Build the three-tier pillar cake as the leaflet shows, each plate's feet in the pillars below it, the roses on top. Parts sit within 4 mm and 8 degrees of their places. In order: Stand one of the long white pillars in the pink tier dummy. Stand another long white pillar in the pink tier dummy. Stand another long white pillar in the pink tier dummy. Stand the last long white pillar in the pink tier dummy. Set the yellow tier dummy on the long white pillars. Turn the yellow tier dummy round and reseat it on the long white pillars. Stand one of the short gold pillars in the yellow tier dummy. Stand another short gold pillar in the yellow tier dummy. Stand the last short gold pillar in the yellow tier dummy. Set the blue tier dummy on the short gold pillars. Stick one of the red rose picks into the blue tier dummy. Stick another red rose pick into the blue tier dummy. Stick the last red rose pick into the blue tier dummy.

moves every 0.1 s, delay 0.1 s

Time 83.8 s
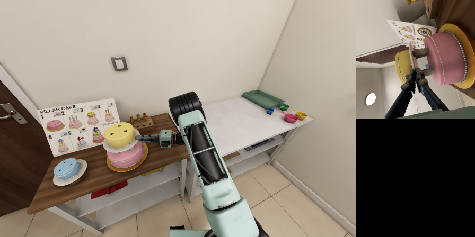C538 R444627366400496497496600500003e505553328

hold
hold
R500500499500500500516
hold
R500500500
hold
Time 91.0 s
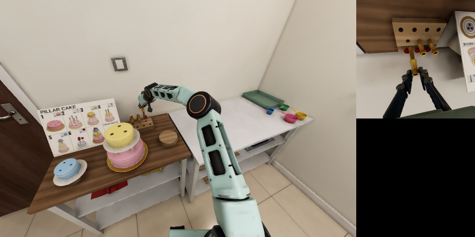C538 R431613438453568556423500436022e521556334

R498457468499493500500e520474486
R499463462499492500500e522473483
R498466456500491500500e523473480
R498471453500491500500e523475480
R498475452499490500500
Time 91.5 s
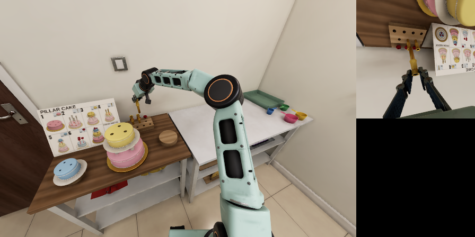C538 R431591418446568550433501426022e532540325

R498478450499490500500
R498481449499490500500
R497484448499489500500
R498487446499488500500
R498490446500489500500e522490484
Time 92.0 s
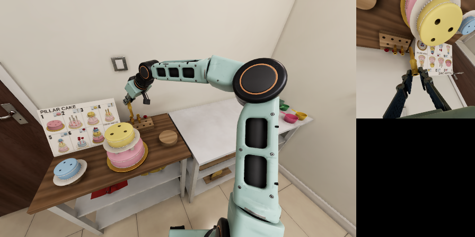C538 R430580390438568539448501415022e544528312

R497493448500489500500
R498497455499490500500
R499501464499492500500
R499504475499495500500
R499505486499497500500
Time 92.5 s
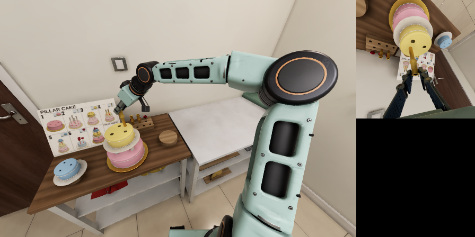C538 R429579365433568528463501407022e553524304

R499504495
R500502499
hold
hold
R501507500
R502515500500500501500
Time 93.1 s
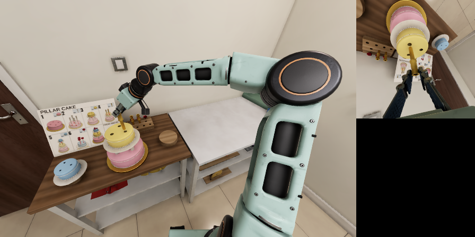C538 R429580363432568526464500407022e554524304

R501524500
R501529500
R500531499
R500527500
R500519500
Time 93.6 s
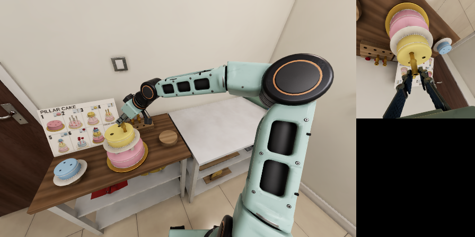C538 R430593363431568526464500407022e554525306

R500513500
hold
hold
hold
R500500500500500500512
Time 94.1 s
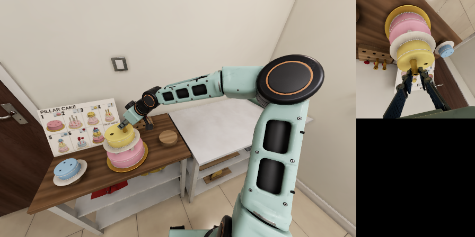C538 R430599363431568526464500407022e553526307

hold
hold
hold
hold
hold
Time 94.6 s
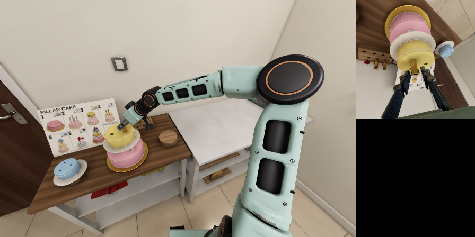C538 R430599363431568526464500407035e553526307

hold
R506494498
R513488496
R523483498500503500500
R529483503500507500500
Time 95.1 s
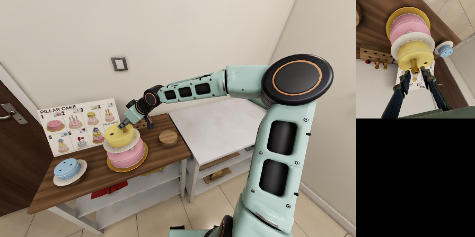C538 R432597362431568526464500407034e556525305

R523498516500512500500
R513515531500516500500
R502524542499518500500
R498524546500518499500
R493522549501517499500
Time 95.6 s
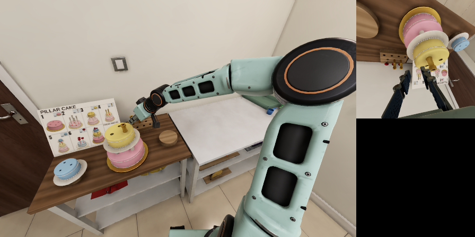C538 R442599374439568541443499418035e550519297

R490519550501515500500e451506515
R488518550500514500500e455513520
R488519550500513500500e456517521
R484520549501512499500e457522523
R483522547501510499500e461527525
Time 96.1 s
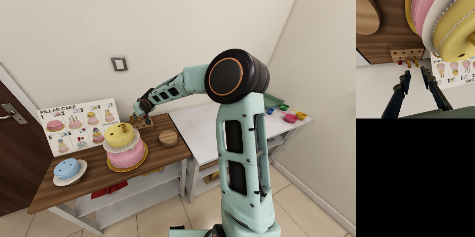C538 R436610401453569555423499436035e525523306

R483525544501508500500
R483527540501506500500
R484525533501504500500
R486523525
R490516517501501500500
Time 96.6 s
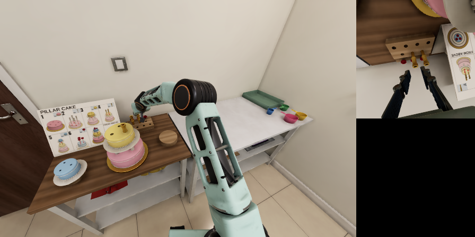C538 R427623423461569561415500447035e509541320

R493511511
hold
R500502501
R500500500
hold
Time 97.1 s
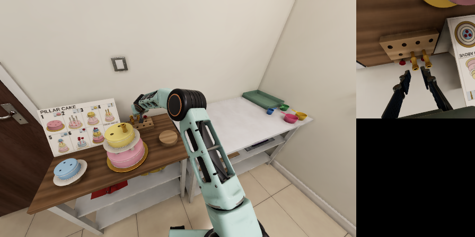C538 R424628429462569562415500448035e506547324

hold
hold
R497505505
R494511510
R491516513
R491515514
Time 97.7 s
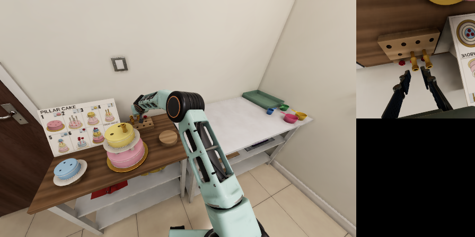C538 R423630431462569562415500448035e504551326

R493511510
R497506506
R499501503
R500501501
hold
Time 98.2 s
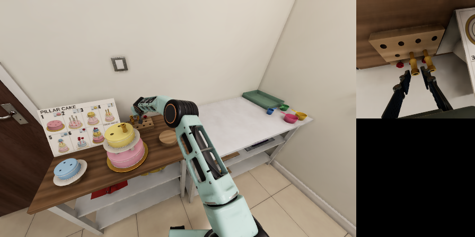C538 R420635436462569562415500448035e502559330

R500500500500500500478
hold
hold
hold
hold
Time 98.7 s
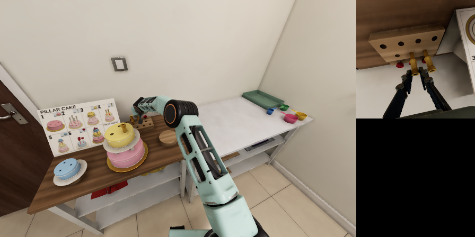C538 R420635436462569562415500447024e502559330

hold
hold
hold
R500492500
R500482499
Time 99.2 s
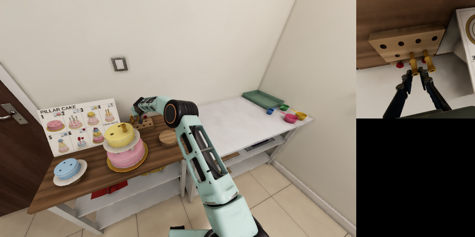C538 R420635436462569562415500448023e502559330

R500468495500499500500
R501460488500498500500
R502457477500496500500
R503459468500495500500
R503461463500494500500
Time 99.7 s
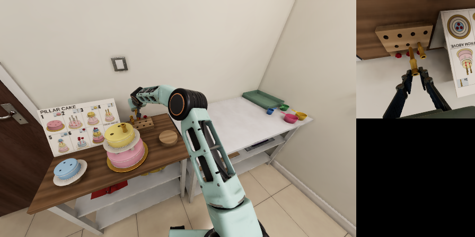C538 R421616428459568561417500444023e507548325

R503462461499494499500
R502463460499494499500e523471479
R502464460499494500500
R502466459499493500500
R500467458499492500500
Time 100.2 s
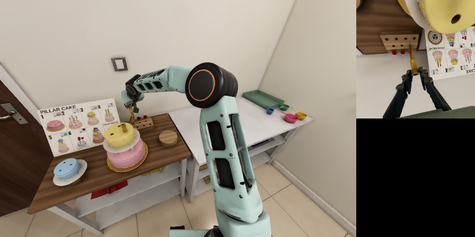C538 R422595407453568556424500435023e518529312

R499468456500492500500
R497471455500491500500
R494474452499490500500
R492479452499489499500
R487487451499488499500
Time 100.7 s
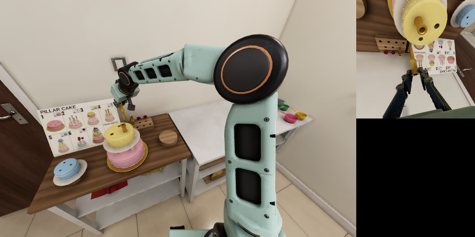C538 R421579382444568548435501424023e529517297

R484495452499488500500
R485500459500489500500
R488504468500491500500
R491506479499494500500
R495507489499497500500
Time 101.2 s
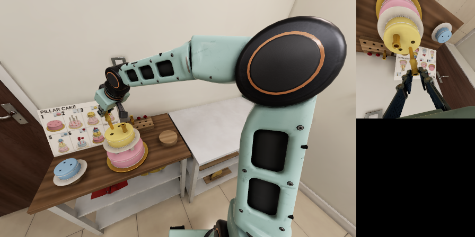C538 R414578360437569536451501413023e533514290

R498505495
hold
hold
hold
R501507501
R501515501499500500500e502504509
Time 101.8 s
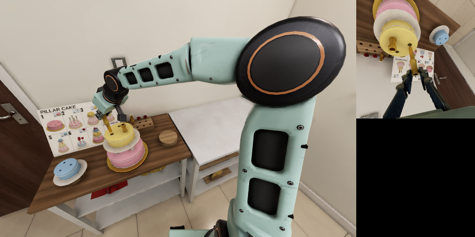C538 R414580357437569535452501412023e533514290

R500524501e500505511
R500530500e496504508
R499530499e494503505
R500526500e494502504
R501520500500500500500e495502504
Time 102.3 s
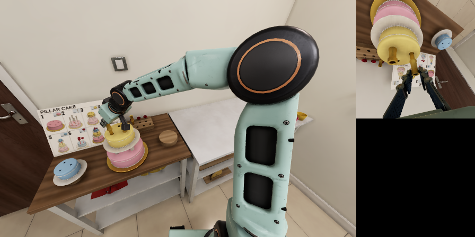C538 R414593358436569534452500412023e532516294

R500512500e497501502
R500506500e498501501
Re499500500
hold
hold
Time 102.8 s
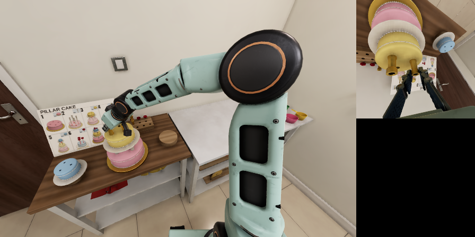C538 R414599358436569534452500412023e530516295

hold
R500500500500500500511
hold
hold
hold
hold
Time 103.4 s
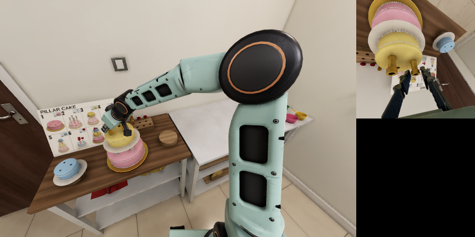C538 R414599358436569534452500412034e530516295

hold
R506494497
R512487495
R521478499500501500500
R525476508500502500500
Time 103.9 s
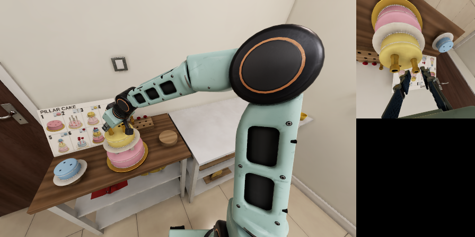C538 R417595357436569534452500412034e533515293

R520484528500504500500
R510497546500506500500
R502508554500507500500
R501514553500507500500
R501518551501506500500
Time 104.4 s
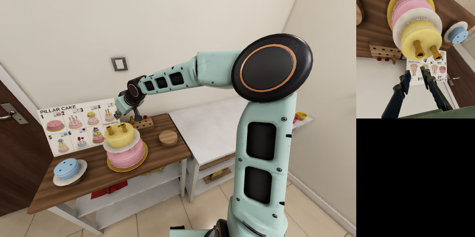C538 R424592377440569540444500417034e536517298

R501523551501506500500
R501527548501506501500
R500530545501506501500
R497533544501505500500
R494534542501505500500
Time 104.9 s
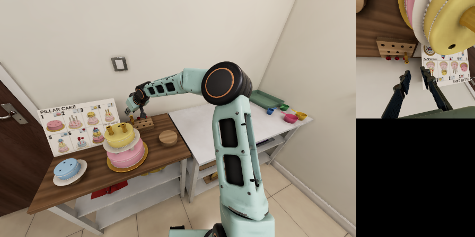C538 R424606403444569546436500423034e528530315

R490535539501504500500
R486535536501503500500
R484531529
R484525521501501501500
R488517514501501501500
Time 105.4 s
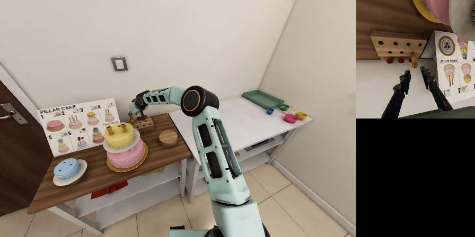C538 R418624422447569549432500427034e516548328

R492511509
R495504503
hold
R500500500
hold
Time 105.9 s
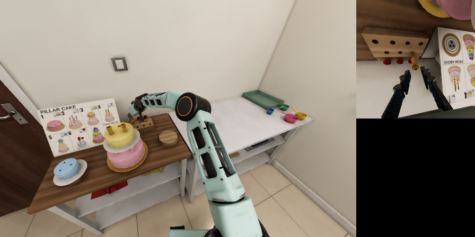C538 R415628425447569550431500427034e512555331

R499501501
R496505504
R492510508
R488515511
R488515511
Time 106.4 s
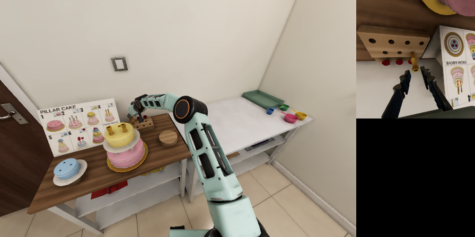C538 R412631428447569550432500427034e510558332

R491511508
R495506504
R498502502
hold
hold
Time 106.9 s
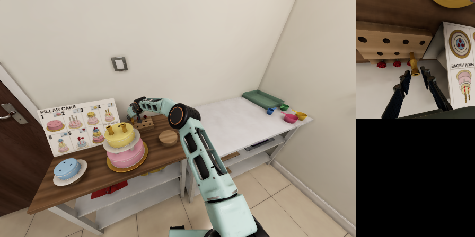C538 R409635431447569550431500427034e505567334

R500500500500501500478
hold
hold
hold
hold
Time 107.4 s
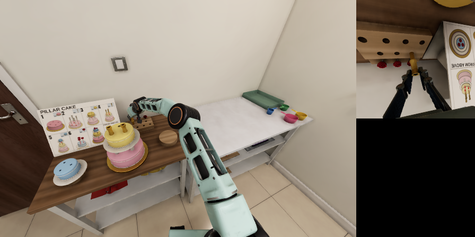C538 R409635431447569550431500428022e505566334

hold
hold
hold
R500493500
R500483500
R500470499
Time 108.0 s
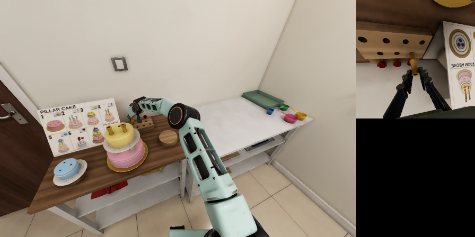C538 R409634431447569550431500428022e505566334

R500460497e505485495
R501455490
R503455482500501500500
R504457474
R504460470500502500500
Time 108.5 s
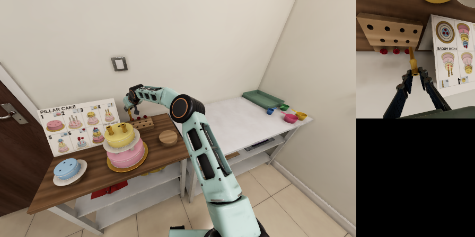C538 R409613426448568551430500428022e508554329

R504463466499502499500
R504465463499502499500
R504467461
R505470460499502500500
R505473458499502500500
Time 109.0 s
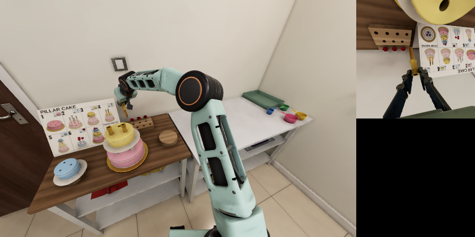C538 R412593408450568553428500431022e513532314

R505475456500502499500
R505479455499502499500e509475464
R504484456499502500500e509479466
R504491462499502500500e507483470
R503495468e505488475
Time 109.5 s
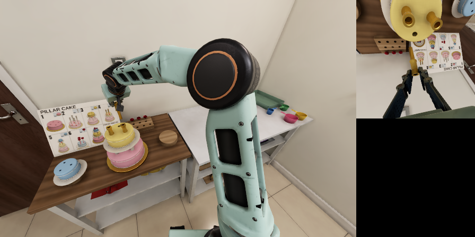C538 R415580384452568555425500434022e518517294

R502500479500501499500e502493484
R501504489e500497493
R500504496499500500500e500499498
R500501499
hold
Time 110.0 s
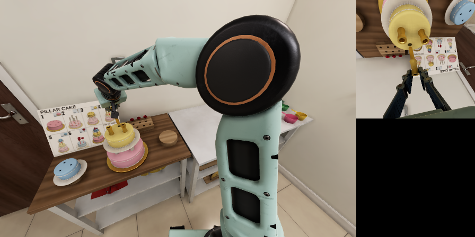C538 R417580374453569555424500435022e520513286

hold
R500507500501500500500
R500515500
R500524500501500500500
R500530500
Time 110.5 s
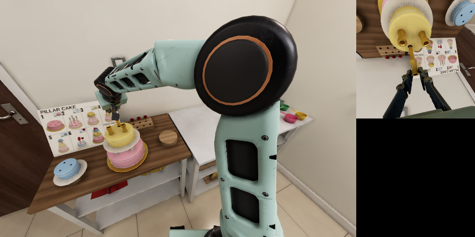C538 R416583373453568556424500435022e519513286

R500531500
R500527500
R500520500
R500512500
R500506499
